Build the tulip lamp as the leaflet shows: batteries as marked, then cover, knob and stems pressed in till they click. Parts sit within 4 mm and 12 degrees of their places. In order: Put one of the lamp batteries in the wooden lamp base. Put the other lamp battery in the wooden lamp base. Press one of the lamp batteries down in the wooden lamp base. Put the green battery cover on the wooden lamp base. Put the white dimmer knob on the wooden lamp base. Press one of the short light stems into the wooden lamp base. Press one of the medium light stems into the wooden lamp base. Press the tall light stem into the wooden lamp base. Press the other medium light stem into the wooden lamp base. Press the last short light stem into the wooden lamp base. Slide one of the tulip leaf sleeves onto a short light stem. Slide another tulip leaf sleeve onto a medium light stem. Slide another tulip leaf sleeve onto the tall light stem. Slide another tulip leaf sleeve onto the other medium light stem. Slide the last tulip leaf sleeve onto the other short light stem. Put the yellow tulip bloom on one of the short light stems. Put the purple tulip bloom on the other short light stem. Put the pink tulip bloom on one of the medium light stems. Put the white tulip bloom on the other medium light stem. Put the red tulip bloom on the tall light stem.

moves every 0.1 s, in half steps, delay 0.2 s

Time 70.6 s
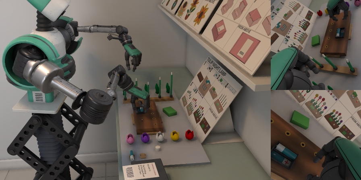C524 R509658551501600492600499507015t515526624i515568626m506544573r490540566l479539559e468609468 L497633630493600493432500573012t515472624i515434625m506456574r490460566l478461560e407586682

R483500384504498500500e419464400
R483500384
R483500384504500500500
R483498386504500500500
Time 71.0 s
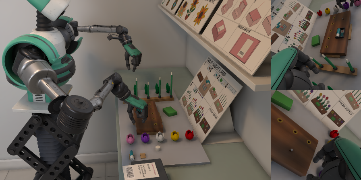C524 R505658527501600495600500507015t515526624i515568626m506544574r490540566l479539559e454603447 L497633630493600493432500573012t515472624i515434625m506456574r490460566l478461560e407585682

R481500386504500502500
R483502386504498502500
R484506390504498500500
R485514404504500500500
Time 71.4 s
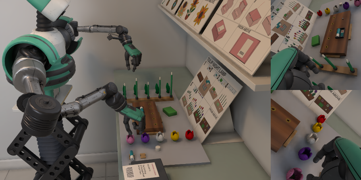C524 R501658502500600498600500507015t515526624i515568626m506544574r490540566l479539559e428591429 L497633630493600493432500573012t515472624i515434625m506456574r490460566l478461560e407586682

R490526437
R497532470
R499524492
R500508500
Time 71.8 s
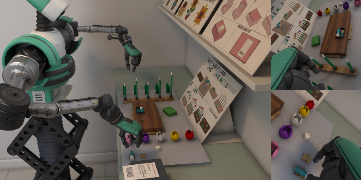C524 R499661486500600500600500508015t515526624i515568626m506544574r490540566l479539559e418585426 L496633630493600493432500573012t515472624i515434625m506456574r490460566l478461560e407586682

hold
hold
R500502500
R500516500
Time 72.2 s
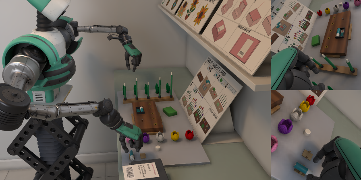C524 R499664485500600500600500508015t515526624i515568626m506544574r490540566l479539559e418586426 L497633630493600493432500573012t515472624i515434625m506456574r490460566l478461560e407586682

R500530500500498500500
R500536500
R500532500
R498520500
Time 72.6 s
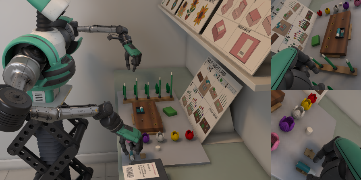C524 R499667485500600500600500509015t515526624i515568626m506544574r490540566l479539559e418587426 L497633630493600493432500573012t515472624i515434625m506456574r490460566l478461560e407586682

hold
R500500500
hold
hold
Rt500504501i500494500
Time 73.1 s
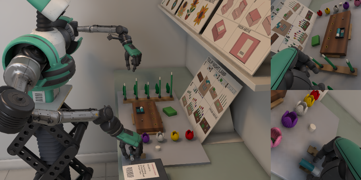C524 R499671485500600500600500509015t515526624i515568626m506544574r490540566l479539559e419589427 L497633630493600493432500573012t515472624i515434625m506456574r490460566l478461560e407586682

hold
Rt500504500i500494500
Rt500506500i501494500
Rt500506500i501494500
Rt500505500i501494500
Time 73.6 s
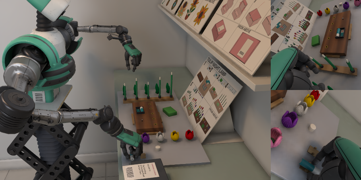C524 R499671485500600500600500509009t515529625i515562626m506544574r490540566l479539559e420589427 L497633630493600493432500573012t515472624i515434625m506456574r490460566l478461560e407586682

Rt500502499i500497499
Rt501506498i501493498m500500499r500500499l500500499
Rt501511496i502490496m500500497r500500497l500500497
Rt501513496i502488496
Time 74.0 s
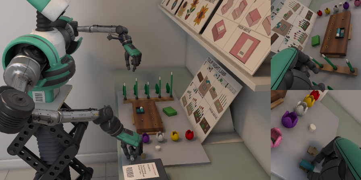C524 R499671485500600500600500509004t515532625i516558626m506544574r490540566l479539559e419589427 L496633630493600493432500573012t515472624i515434625m506456574r490460566l478461560e407586682

R500488500m500500497r500500497l501500497
R500466500i501488496m500500497r500500497
R500440502498500498500m500500497r500500497l501501498
R499418508497500494500m500500497r500500497l500500498
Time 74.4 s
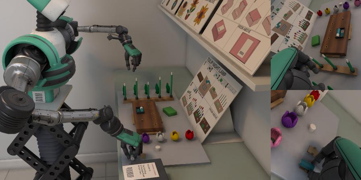C524 R499671485500600500600500509002t515534624i517557626m506544571r490540563l479539556e419589427 L497633630493600493432500573012t515472624i515434625m506456574r490460566l478461560e407586682

R501422532495500491500
R503448571495500489500m500500497r500501497l500500498
R508476601495498489500e578542520
R511492616495498489500m500500497l500501498e601556534
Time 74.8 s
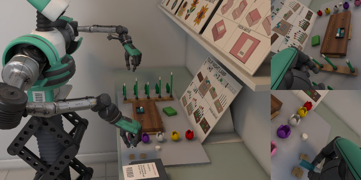C524 R499657487504600498600497509002t515533624i516557626m506544568r491540560l479539554e417585426 L496633630493600493432500573012t515472624i515434625m506456574r490460566l478461560e407586682

R511498618495498489500m500500497r499501499e610560549
R507502619495500489500e609566563
R507500617495500489500e605564576
R507498617495500489500m500501499r500501499l500501499e600560590
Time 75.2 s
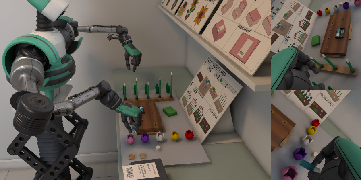C524 R501654508511599494599490510002t515533624i516557626m506544564r490541557l479540552e435595432 L497633630493600493432500573012t515472624i515434625m506456574r490460566l478461560e407586682

R509500617493498489500e591556599
R509500617493498489500e582548608
R507500617495500489500e572540613
R507500617495500489500e561532618
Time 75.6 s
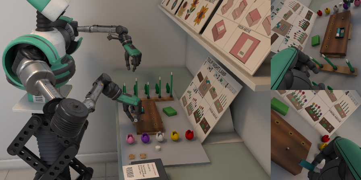C524 R503654532518598491598483510003t515533624i516557626m506545563r490542556l478541551e455607449 L496633630493600493432500573012t515472624i515434625m506456574r490460566l478461560e407586682

R507500615495498489500e549526619
R507502611495498489500e537520614
R506512589497498490500e523516593
R503522555e509512555
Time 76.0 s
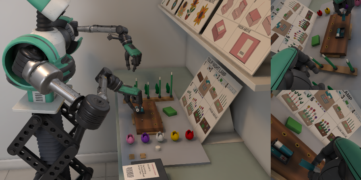C524 R505654555525596487597477512003t515533624i516557626m506545563r490542556l478541551e467614473 L497633630493600493432500573012t515472624i515434625m506456574r490460566l478461560e407585682

R502526522
hold
hold
hold
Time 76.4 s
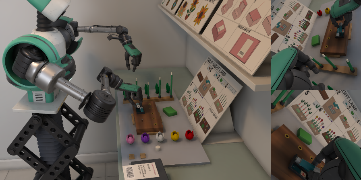C524 R506658568529595485595473513003t515533624i516557626m506545563r490542556l478541551e470617486 L497633630493600493432500573012t515472624i515434625m506456574r490460566l478461560e407586682

hold
R500508500506502501500
R498516498510504501500
R498520498510504501500
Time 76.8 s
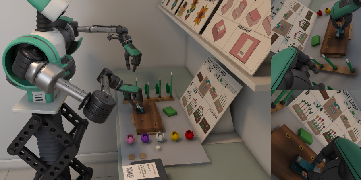C524 R506658568529595486595473513003t515533624i516557626m506545563r490542556l478541551e470617486 L497633630493600493432500573012t515472624i515434625m506456574r490460566l478461560e407586682

R500518500
R500514502
R500508504
hold
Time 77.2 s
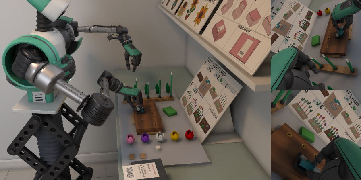C524 R506662568529595490596472509003t515533624i516557626m506545563r490542556l478541551e468619484 L497633630493600493432500573012t515472624i515434625m506456574r490460566l478461560e407586682

R500506502
hold
hold
R502504500
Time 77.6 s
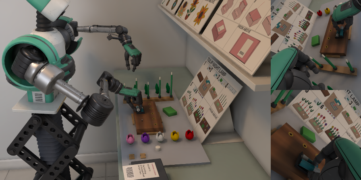C524 R506662568529595490596472509003t515533624i516557626m506545563r490542556l478541551e468619485 L496633630493600493432500573012t515472624i515434625m506456574r490460566l478461560e407586682

hold
Rt501506498i501494498
Rt500501500i500500501
Rt500499500i500501500
Rt500499500i500503500
Ri500504500
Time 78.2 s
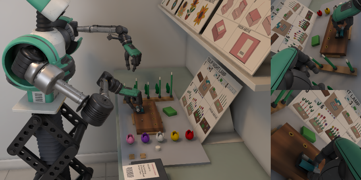C524 R506662568529595490596472509004t515531625i516556626m506545563r490542556l478541551e468619485 L496633630493600493432500573012t515472624i515434625m506456574r490460566l478461560e407586682

Rt500499499i499505500
Rt500493499i498513500m500499504r500500503l500500502
Ri498515500r500499504l500499503
Rt500496500i498516501m500499507r500497504l501498506
